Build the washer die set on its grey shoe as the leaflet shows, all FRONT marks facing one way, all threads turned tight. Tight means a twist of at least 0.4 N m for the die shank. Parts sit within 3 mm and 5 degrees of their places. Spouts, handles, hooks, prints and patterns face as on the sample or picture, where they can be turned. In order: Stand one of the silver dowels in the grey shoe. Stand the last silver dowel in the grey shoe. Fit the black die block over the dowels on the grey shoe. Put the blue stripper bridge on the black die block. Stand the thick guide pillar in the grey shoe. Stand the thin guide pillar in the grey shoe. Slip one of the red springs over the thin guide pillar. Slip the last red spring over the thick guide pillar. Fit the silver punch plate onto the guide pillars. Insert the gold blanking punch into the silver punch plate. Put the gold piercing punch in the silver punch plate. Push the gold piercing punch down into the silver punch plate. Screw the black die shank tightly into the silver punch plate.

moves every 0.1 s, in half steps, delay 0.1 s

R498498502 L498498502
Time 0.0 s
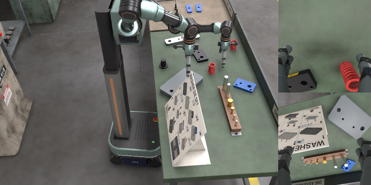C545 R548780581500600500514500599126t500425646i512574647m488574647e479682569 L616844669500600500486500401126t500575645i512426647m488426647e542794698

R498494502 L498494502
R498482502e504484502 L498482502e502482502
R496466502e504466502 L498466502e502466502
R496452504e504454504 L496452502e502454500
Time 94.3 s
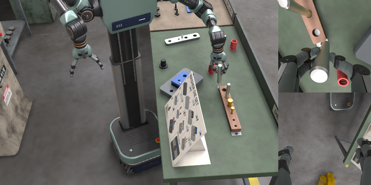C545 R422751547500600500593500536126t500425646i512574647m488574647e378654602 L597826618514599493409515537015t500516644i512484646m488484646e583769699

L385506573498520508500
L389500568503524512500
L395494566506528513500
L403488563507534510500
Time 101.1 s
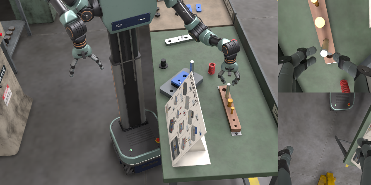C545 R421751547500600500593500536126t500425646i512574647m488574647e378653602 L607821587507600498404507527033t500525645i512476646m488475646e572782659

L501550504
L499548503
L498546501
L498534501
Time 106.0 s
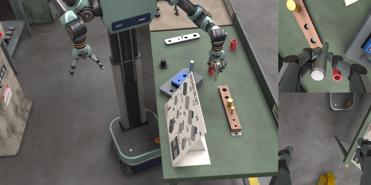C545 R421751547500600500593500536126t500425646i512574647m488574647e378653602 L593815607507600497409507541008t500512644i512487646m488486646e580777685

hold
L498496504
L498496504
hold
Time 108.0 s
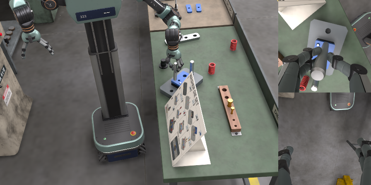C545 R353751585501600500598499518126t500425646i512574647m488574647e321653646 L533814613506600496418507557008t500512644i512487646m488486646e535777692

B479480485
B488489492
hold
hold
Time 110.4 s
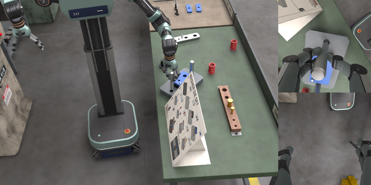C545 R338751596500600500599500513126t500425646i512574647m488574647e308653659 L528826607506600496421507561008t500512644i512487646m488487646e517782687

L499498499
L497496497
L497496500
hold
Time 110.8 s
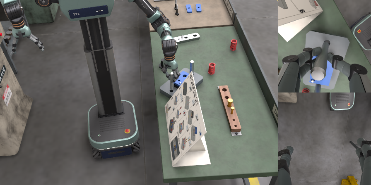C545 R338751596500600500599500513126t500425646i512574647m488574647e308653659 L527826606506600496421507561008t500512644i512487646m488487646e517782686

hold
hold
L498500509496500499500
L493506513493500499500
L493510513494500500500
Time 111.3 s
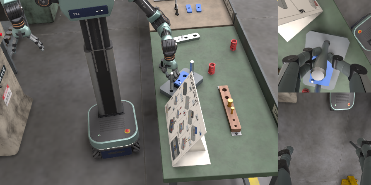C545 R338751596500600500599500513126t500425646i512574647m488574647e308653659 L527827607506600494421509561008t500512644i512487646m488487646e517782687

L497512506
L500514503
L499516501
L499514501
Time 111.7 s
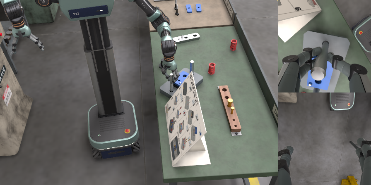C545 R338751596500600500599500513126t500425646i512574647m488574647e308653659 L527830607506600493421509561008t500512644i512487646m488487646e517783690

L499514501t500472484i500528485m500524487
hold
L500508506
hold
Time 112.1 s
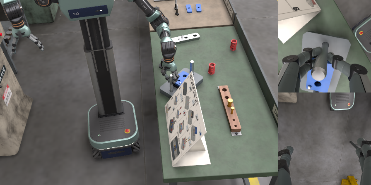C545 R337751596500600500599500513126t500425646i512574647m488574647e308653659 L527832607506599492421510561008t500512644i512487646m488487645e516783690

hold
L502516504
L502526504
L502532504
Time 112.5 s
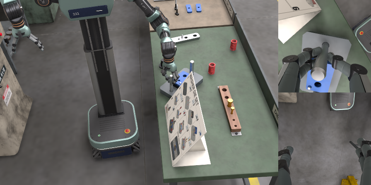C545 R338751596500600500599500513126t500425646i512574647m488574647e308653659 L527833607506599492421510561008t500512644i512487646m488487645e515784690

L502532504
L502524504
hold
L502510504
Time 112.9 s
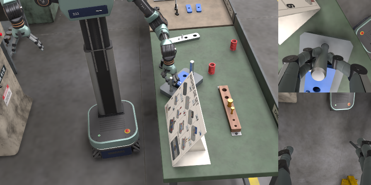C545 R337751596500600500599500513126t500425646i512574647m488574647e308653659 L527837607506599492421510561008t500512644i512487646m488487645e514785690

hold
Lt500478489i500521490m500519491
L499504504t500492497i500508497m500507498
L499498504t500501500i500499500m500499500
L500498503t500502500i500498500m500498500
L500496503t500503500i500497500m500497500
L499484504t500504500i500496500m500496500
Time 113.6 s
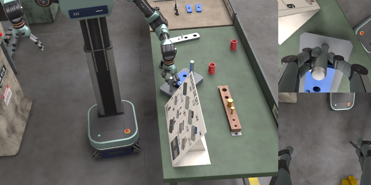C545 R338751596500600500599500513126t500425646i512574647m488574647e308653659 L527837607506600492421509561012t500514645i512485646m488485646e514785690

L499466504t500514500i500487500m500486500
L499448501t500518500i500483499m500482500
L501436501i500486500m500487501
L516432506500498500500i500492500
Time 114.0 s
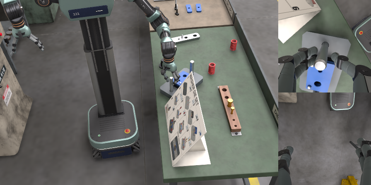C545 R338751596500600500599500513126t500425646i512574647m488574647e308653659 L527831607506600492421509561034t500525645i512475646m488474646e516783690

L533440514500492500500t500503500
L569464528500486503500
L602488543500482503500
L622502550502478504500
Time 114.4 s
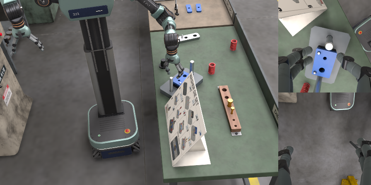C545 R338751596500600500599500513126t500425646i512574647m488574647e308653659 L531820609506600492419510558049t500534645i512467646m488467647e527773693

L622510553502474504500
L621520552502466504500
L617528551502458504500
L612534552502450504500
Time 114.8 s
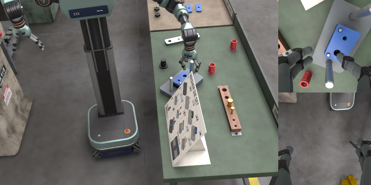C545 R338751596500600500599500513126t500425646i512574647m488574647e308653659 L559822620504600495409506540049t500534645i512467646m488467647e539756700

L607538558503448503500
L598536574503456503500
L587532589501466501500
L575526602503472500500
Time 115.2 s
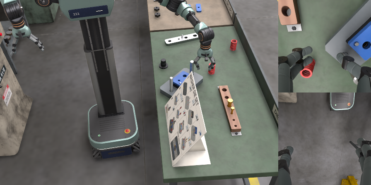C545 R338751596500600500599500513126t500425646i512574647m488574647e308653659 L582830632502600498400502507049t500534645i512467646m488467647e541753700

L562524601503478500500
L538522574501484499500
L520520546501490499500
L505512518
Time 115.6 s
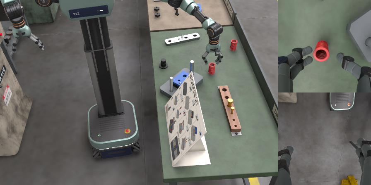C545 R338751596500600500599500513126t500425646i512574647m488574647e308653659 L595836651501600500401501490049t500534645i512467646m488467647e543748704

L499502504500498500500
hold
hold
L497498503
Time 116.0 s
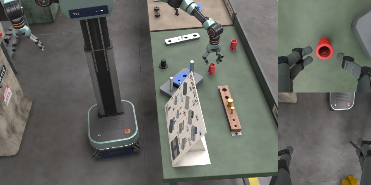C545 R338751596500600500599500513126t500425646i512574647m488574647e309653659 L596837653501600500401501488049t500534645i512467646m488467647e542749704

hold
L497508503
L497526500
L497542500
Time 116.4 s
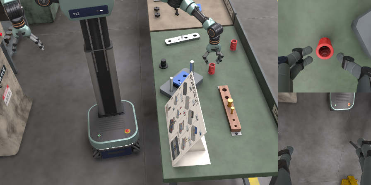C545 R338751596500600500599500513126t500425646i512574647m488574647e308653659 L596838653501600500401501488049t500534645i512467646m488467647e542750704

L497546500
L496540502
L496530502
L497516503
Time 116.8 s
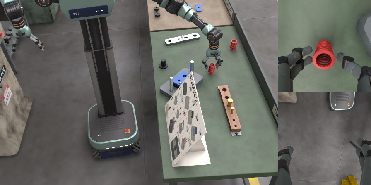C545 R338751596500600500599500513126t500425646i512574647m488574647e308653659 L596847653501600500401501488049t500534645i512467646m488467647e538758699

hold
L497500503
L499498501
hold
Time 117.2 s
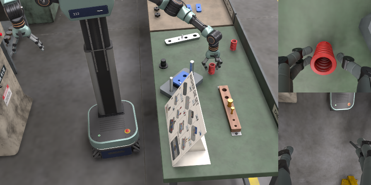C545 R338751596500600500599500513126t500425646i512574647m488574647e308653659 L596850653501600500401501488049t500534645i512467646m488467647e537760698

hold
Lt500496500i500505500m500505500
hold
Lt500496500m500505500
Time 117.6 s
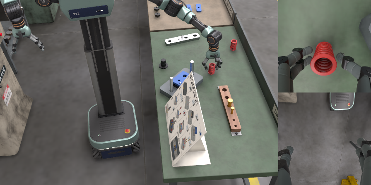C545 R338751596500600500599500513126t500425646i512574647m488574647e308653659 L596850653501600500401501488048t500533645i512468646m488468647e537760698

Lt500496500i500505500m500505500
Lt500496500i500505500m500505500
Lt500496500m500505500
Lt500501500i500505500m500501500
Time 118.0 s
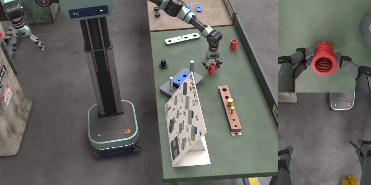C545 R338751596500600500599500513126t500425646i512574647m488574647e308653659 L596850653501600500401501488037t500528645i512474647m488474647e537760698

Lt500496499i500503499m500504499
Lt500487497i500508498m500510497
Lt500479493i500513496m500516495
Lt500478492i500515495m500516495
Lt500478492i500517495m500518495
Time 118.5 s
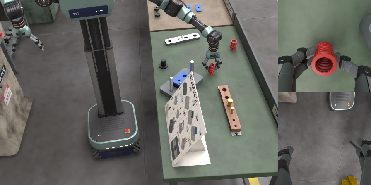C545 R338751596500600500599500513126t500425646i512574647m488574647e308653659 L596850653501600500401501488034t500526645i512476646m488476647e537760698

hold
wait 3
L497496503
hold
hold
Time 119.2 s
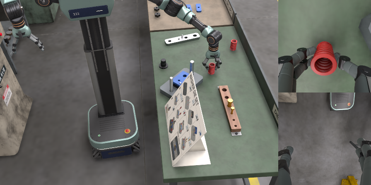C545 R338751596500600500599500513126t500425646i512574647m488574647e308653659 L596850653501600500401501488033t500526645i512476646m488476647e537760698

hold
L497470500499506499500
L494440495499512499500
L479412475500524500500
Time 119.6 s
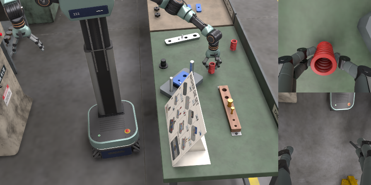C545 R338751596500600500599500513126t500425646i512574647m488574647e308653659 L596846653502600500400502491033t500526645i512476646m488476647e538759700

L461400456501536501500
L445402436500544500500
L432414426500546500500
L422428422501548501500
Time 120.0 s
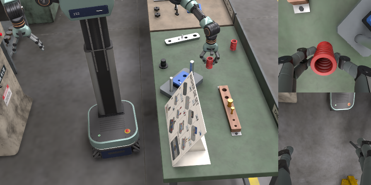C545 R338751596500600500599500513126t500425646i512574647m488574647e308653659 L588828642502600500401502516033t500526645i512476646m488476647e544744705

L415436421500550503500
L411444426499550501500
L404450430499552501500
L396456436500552500500
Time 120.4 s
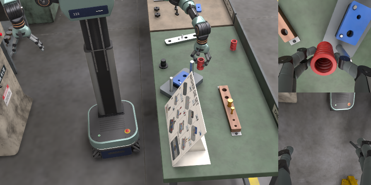C545 R338751596500600500599500513126t500425646i512574647m488574647e309653659 L570816626501600500414501551033t500526645i512476646m488476647e544744701

L393462442500550500500
L385466445500554500500
L381474452500554500500
L382484462499556501500
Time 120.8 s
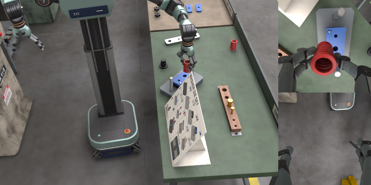C545 R338751596500600500599500513126t500425646i512574647m488574647e308653659 L548809613501600499439501579033t500526645i512476646m488476647e538758693

L391494470499556501500
L419508482500546500500
L453518492500532500500
L482514499500518500500
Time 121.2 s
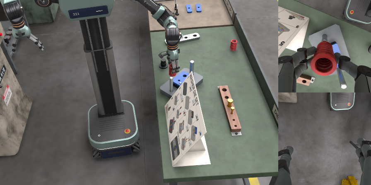C545 R338751596500600500599500513126t500425646i512574647m488574647e308653659 L528809607501600499470501595033t500526645i512476646m488476647e526773685

hold
hold
L500498503
hold
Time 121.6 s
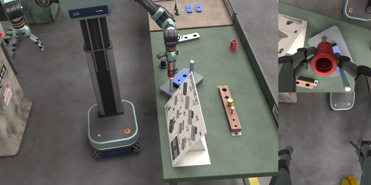C545 R338751596500600500599500513126t500425646i512574647m488574647e308653659 L527810607501600499475501597033t500526645i512476646m488476647e524775684

L500504500
L503512500497500500500
L501518501
L502522504
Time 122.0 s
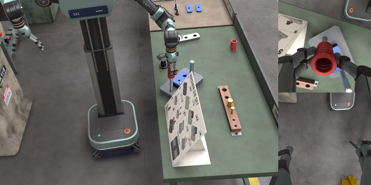C545 R338751596500600500599500513126t500425646i512574647m488574647e308653659 L527812607500600498475502597033t500526645i512476646m488476647e524776684

L502530504
L500540503
L499552501
L499562501
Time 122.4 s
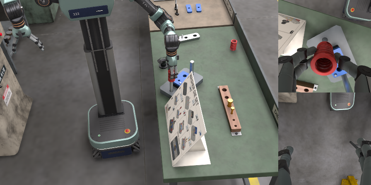C545 R338751596500600500599500513126t500425646i512574647m488574647e308653659 L528820607500600498475502597033t500526645i512476646m488476647e522778686

L497564503
L499564504
L500560503
L500554503
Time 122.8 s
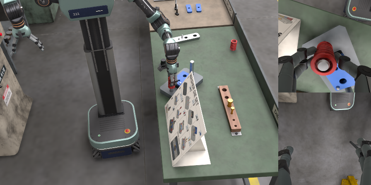C545 R338751596500600500599500513126t500425646i512574647m488574647e308653659 L528834607500600498475502597033t500526645i512476646m488476647e516783687

L500538503
L500520503
hold
hold
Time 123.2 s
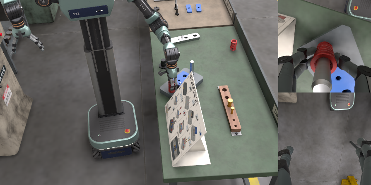C545 R338751596500600500599500513126t500425646i512574647m488574647e308653659 L528841607501600498475503597033t500526645i512476646m488476647e513785686

L499502501
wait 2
L499500501
L497498500
hold
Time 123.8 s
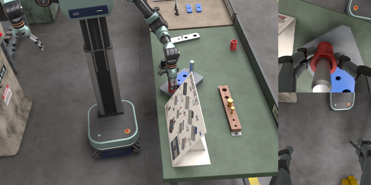C545 R338751596500600500599500513126t500425646i512574647m488574647e308653659 L528841607501600498475503597033t500526645i512476646m488476647e513785686

hold
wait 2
Lt500489497i500509497m500509497
L500500503t500501500i500501500m500501500
Lt500502500i500499500m500499500
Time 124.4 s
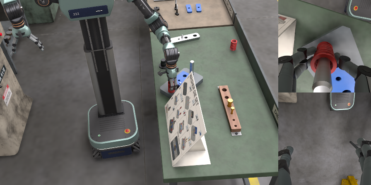C545 R338751596500600500599500513126t500425646i512574647m488574647e308653659 L528841607501600498475502597033t500526645i512476646m488476647e513785686

Lt500503500i500497500m500497500
Lt500503500i500496500m500496500
Lt500506500i500492500m500491500
Li500494500m500493500
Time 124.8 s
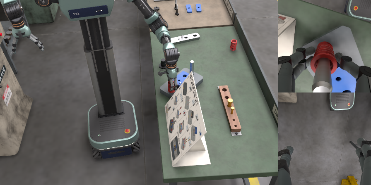C545 R338751596500600500599500513126t500425646i512574647m488574647e308653659 L528841607500600498475502597039t500529645i512473647m488473647e513785686

Lt500503500
Lm500499499
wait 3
L500492503
L500482503
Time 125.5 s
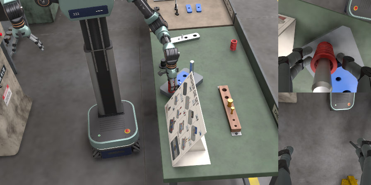C545 R338751596500600500599500513126t500425646i512574647m488574647e308653659 L528842607500600498475502597049t500534645i512467647m488467646e513785686

L499468501
L499452501
L500440503
L500436503
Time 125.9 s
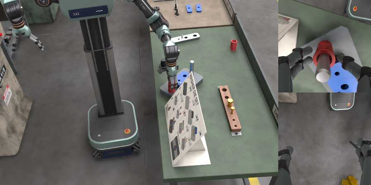C545 R338751596500600500599500513126t500425646i512574647m488574647e308653659 L528836607501600498475502597049t500534645i512467647m488467646e515784686

L499436501500502500500
L497434503500506500500
L490442505500522500500
L479462508500544500500
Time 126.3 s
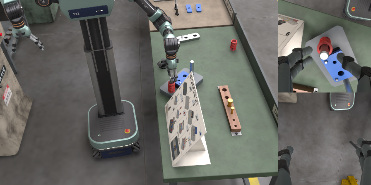C545 R338751596500600500599500513126t500425646i512574647m488574647e308653659 L527822607501600497477503597049t500534645i512467647m488467646e520779686

L474480511501556501500
L474488511501556501500
L480490506500542500500
L490494505500520500500
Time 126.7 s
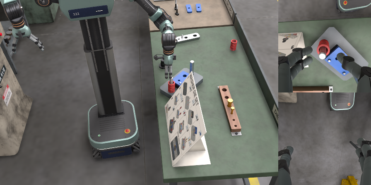C545 R338751596500600500599500513126t500425646i512574647m488574647e308653659 L523817608499600498513502599049t500534645i512467647m488467646e521779686

hold
hold
L501498501500500500500
hold
